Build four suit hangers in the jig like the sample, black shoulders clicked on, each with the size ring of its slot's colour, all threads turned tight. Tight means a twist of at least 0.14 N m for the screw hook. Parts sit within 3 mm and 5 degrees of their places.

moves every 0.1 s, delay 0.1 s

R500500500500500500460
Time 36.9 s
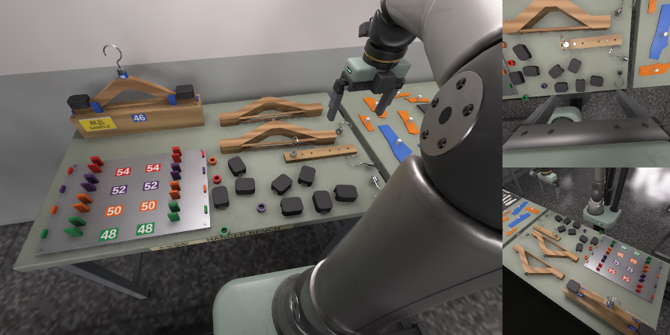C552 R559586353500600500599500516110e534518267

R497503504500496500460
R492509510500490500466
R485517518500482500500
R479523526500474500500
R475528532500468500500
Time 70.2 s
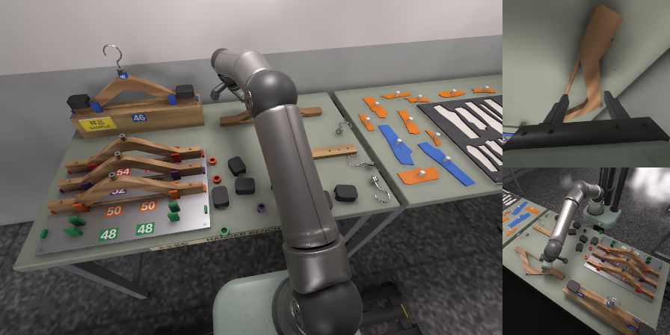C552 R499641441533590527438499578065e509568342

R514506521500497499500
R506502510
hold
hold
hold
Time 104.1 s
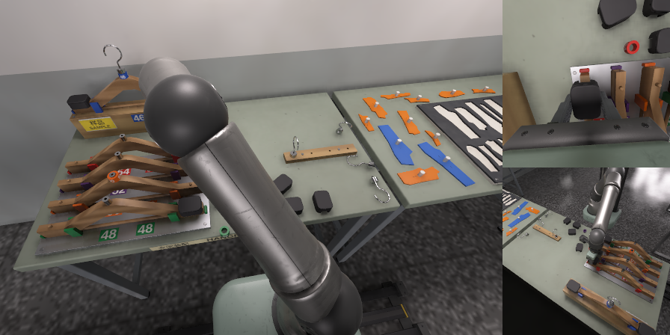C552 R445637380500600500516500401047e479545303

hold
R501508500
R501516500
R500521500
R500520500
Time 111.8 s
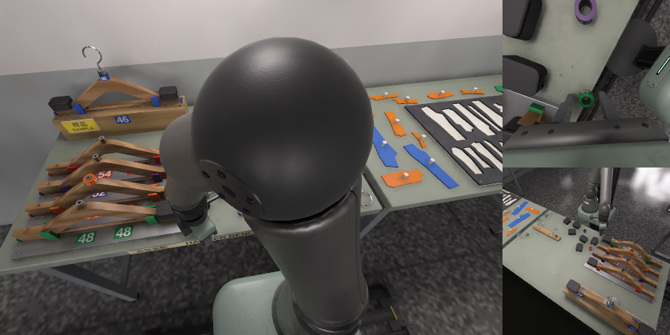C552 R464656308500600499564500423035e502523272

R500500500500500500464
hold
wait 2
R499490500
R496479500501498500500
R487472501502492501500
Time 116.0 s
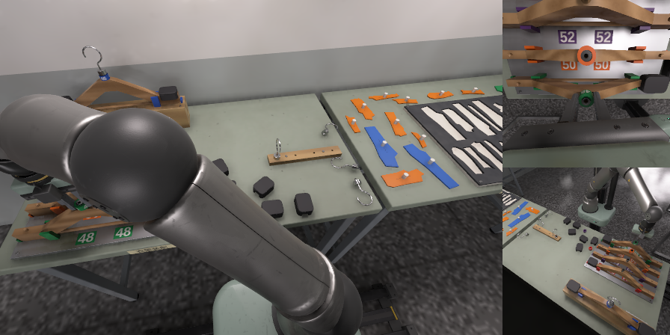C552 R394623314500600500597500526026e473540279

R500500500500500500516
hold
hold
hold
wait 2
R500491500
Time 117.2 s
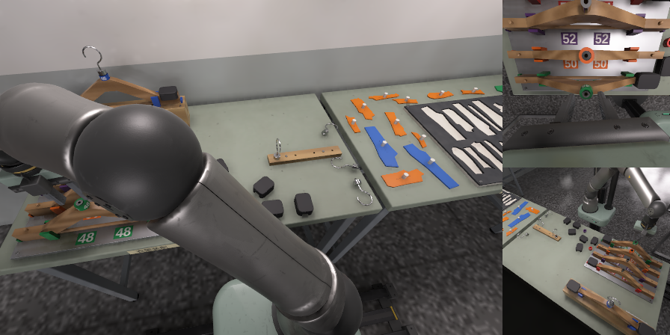C552 R394615314500600500597500526042e475538279

hold
B500501500
B500507500
B500517500
B500530500
B500542500
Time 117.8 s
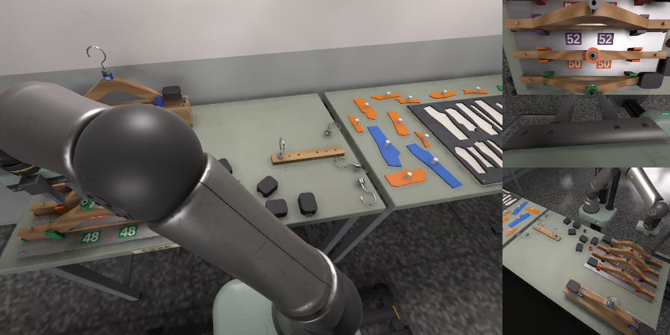C552 R394615314500600500597500526042e475538279

B500551500
B500557500
B500561499
B499564499
B499563500
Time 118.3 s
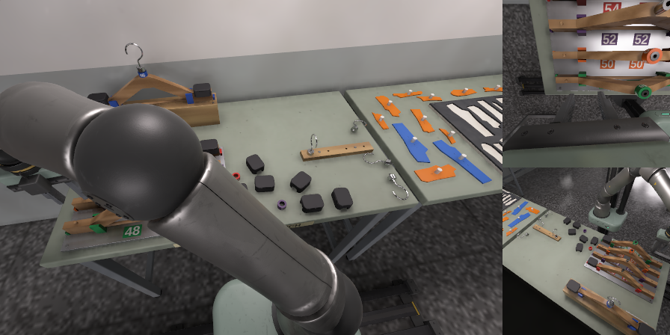C552 R394615314500600500597500526042e475538279

B500560500
B500554500
B500546500
B500536500
B500524500
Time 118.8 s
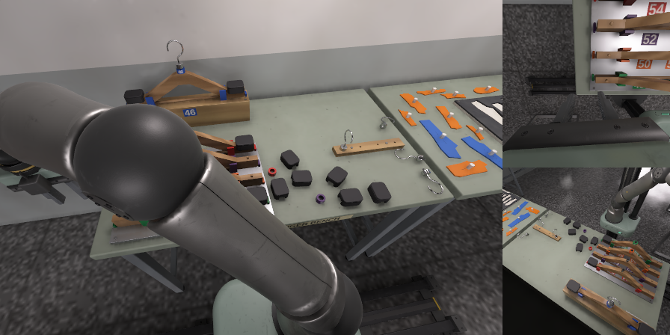C552 R394615314501600500597499526042e475538279

B500512500
hold
hold
hold
hold
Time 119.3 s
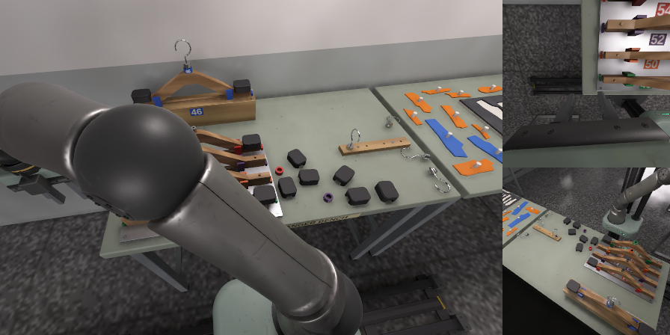C552 R394615314500600500597500526042e475538279

R501500501500499500504
R509498504500496500500
R519495508500492500500
R532491515500487500500
R542489520500482500500
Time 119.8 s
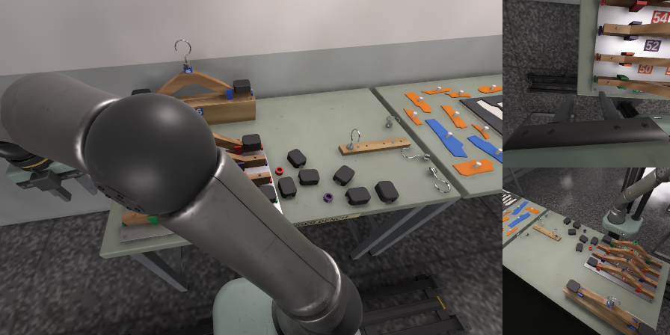C552 R402613318500600500593500537046e481534280

R550487524501478500500
R553487525501476499500
R555488526500476499500
R554488527500477499500
R555489527501477499500
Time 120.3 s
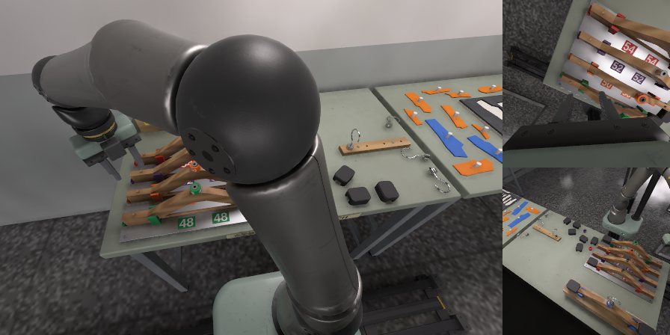C552 R431606332500600501568499573046e502525280

R554490527501477499500
R554493527501477499500
R553497525500478498500
R553504523500480498500
R552511522500481499500
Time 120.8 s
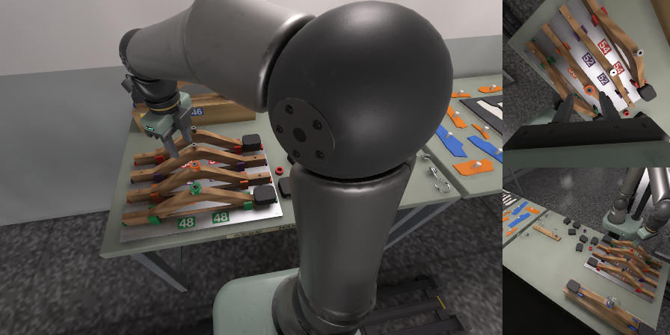C552 R461604346501600503533497594046e516521278

R550518519500482500500
R548524517500483500500
R548530515500484499500
R548535514499486499500
R547537513499486500500
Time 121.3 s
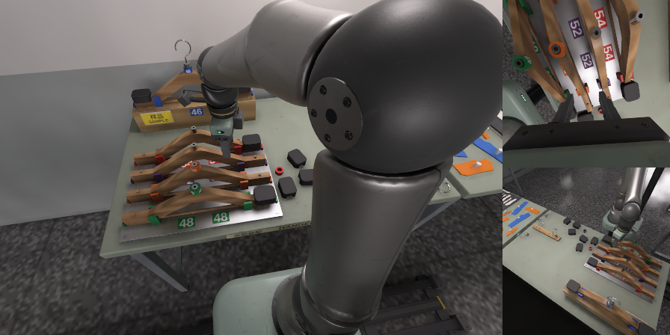C552 R488619355501600502502498600046e520521280

R547538513499486500500
R547538512500486500500
R546537513500486500500e497507523
R544535512499486500500
R539532511499488500500
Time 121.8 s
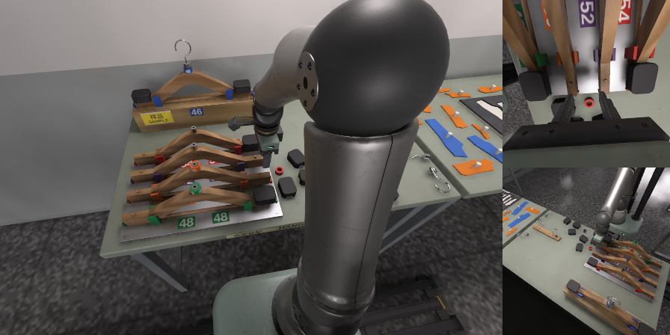C552 R513639362500600500476500597046e520524292

R531524508500491500500
R520516505501494500500
R510508502500497500500
R503502501
hold
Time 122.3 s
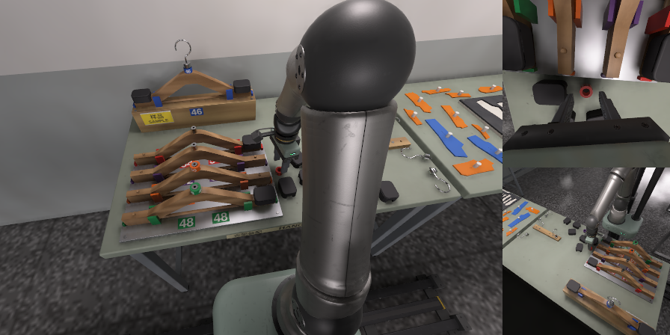C552 R523647365499600500467500594046e521526299

hold
R500509499501500499500
R500518499
R500521500
R500519500
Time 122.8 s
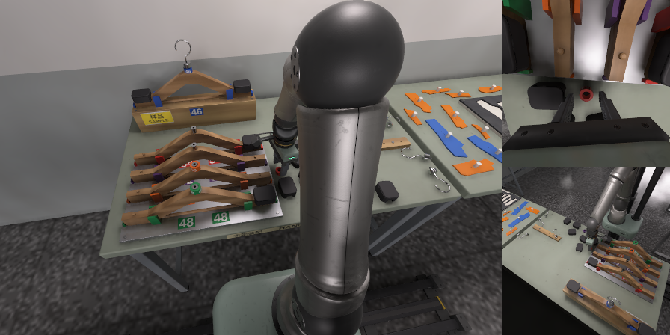C552 R523653365500600500467500594046e520528302

R500511499
R500503500
R500500500
R500500500500500500460
R500500500500500500460
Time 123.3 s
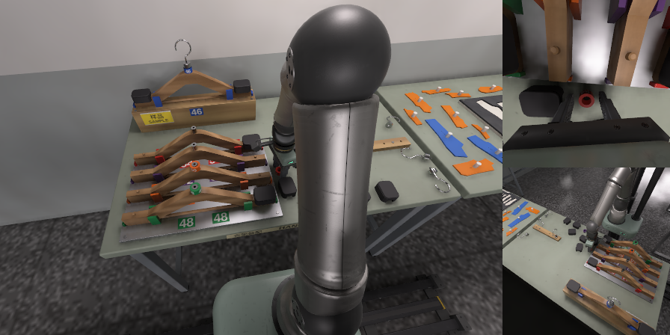C552 R523656364500600500467500594029e520529304

R500500500500500500471
hold
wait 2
R499489501
R497476502
R491462504499502502500
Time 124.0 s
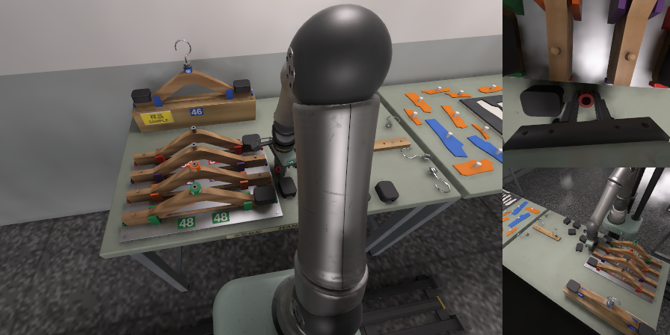C552 R522653365500600500467500594027e520528301

R483454507498503504500
R474451510498503505500
R465454512498504505500
R455462512498505505500
R447471510499505505500
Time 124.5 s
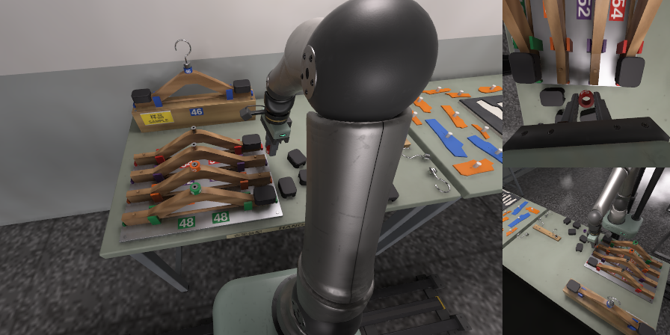C552 R509628370493600498473500596027e521524293

R442478509499505505500
R440481510499505506500e483505507
R439483512499505506500
R439483513500505507500
R441485514499505508500
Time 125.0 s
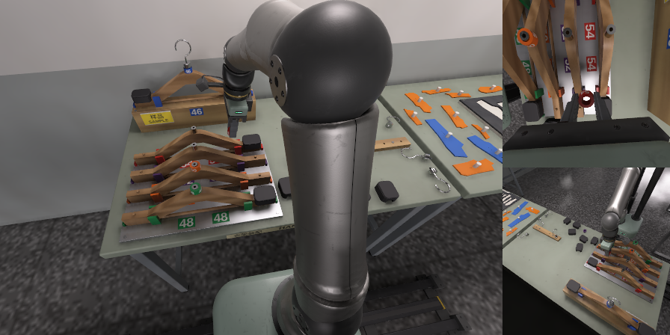C552 R476616375483598497482500598027e512527297

R447488513499505508500
R459492512499504507500
R474495508499503505500
R487497505500502503500
hold
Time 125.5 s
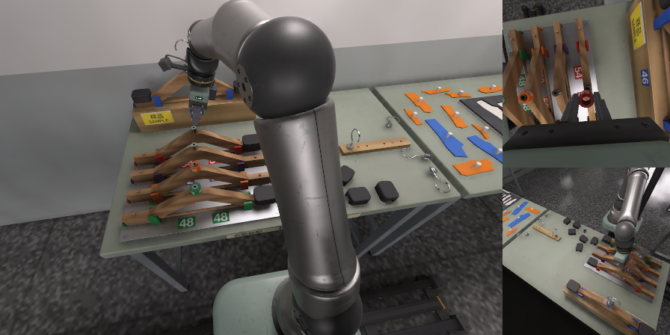C552 R454611381472596497489500599027e506531303

hold
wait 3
R501500500
hold
R501500500
hold
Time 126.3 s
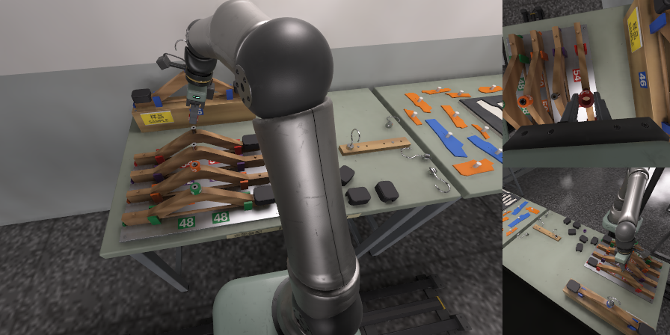C552 R454611381471596498490500599027e507531303

hold
R500508500
R500515500
R500515500
R500512500
R498509500
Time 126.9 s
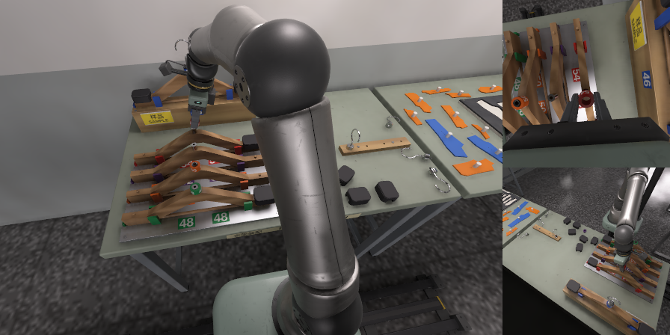C552 R454616381471596497490500599027e506532305

R497506500
R495503499
R493502499500500499500
R494502499500500492500
R498504500501500485500
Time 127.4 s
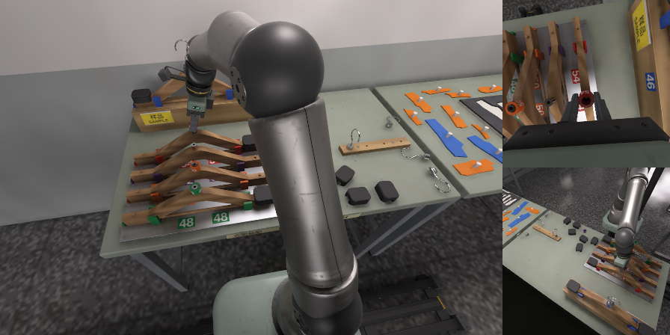C552 R452619381473596497490500600027e503534305

R500506500502500482500
R501508500502500483500e475510499
R502508500501500488500
R502507500
hold
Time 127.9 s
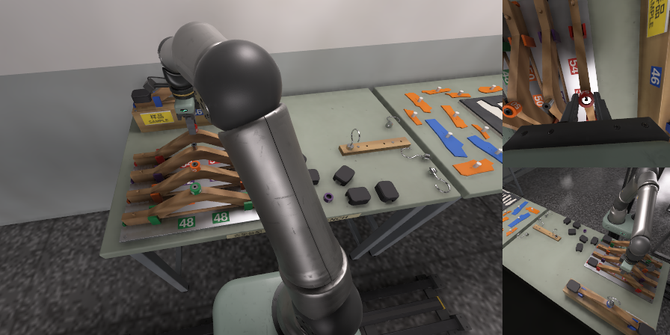C552 R452623381500600500490500599027e494537305

hold
R500501500
hold
hold
hold
